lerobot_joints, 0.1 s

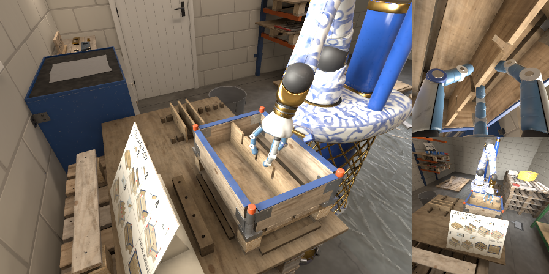R joints -29 22 1 123 -21 25 49, 443 186 331, 24 -2 -97, 97 0 24, 44, tips 0 -22 146, 29 18 147, -29 17 147. Torso joints 585. Base. Camera 802 624 823, -28 -75 -60, -92 38 -4
{"j1.pos": -29.3, "j2.pos": 22.0, "j3.pos": 1.5, "j4.pos": 123.3, "j5.pos": -20.9, "j6.pos": 24.6, "j7.pos": 49.2, "grip.pos": 31, "thumb_x.pos": 0.0, "thumb_y.pos": -22.0, "thumb_z.pos": 146.4, "index_x.pos": 29.1, "index_y.pos": 17.6, "index_z.pos": 147.0, "middle_x.pos": -29.1, "middle_y.pos": 17.4, "middle_z.pos": 146.8, "t1.pos": 585.2, "forward.pos": 0.0, "left.pos": 0.0, "turn_left.pos": 0.0}

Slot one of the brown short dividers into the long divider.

{"j1.pos": -28.0, "j2.pos": 19.5, "j3.pos": 2.7, "j4.pos": 122.6, "j5.pos": -19.3, "j6.pos": 27.9, "j7.pos": 47.1, "grip.pos": 31, "thumb_x.pos": 0.0, "thumb_y.pos": -23.0, "thumb_z.pos": 146.4, "index_x.pos": 29.1, "index_y.pos": 17.6, "index_z.pos": 147.3, "middle_x.pos": -29.2, "middle_y.pos": 17.3, "middle_z.pos": 146.7, "t1.pos": 585.2, "forward.pos": 0.0, "left.pos": 0.0, "turn_left.pos": 0.0}
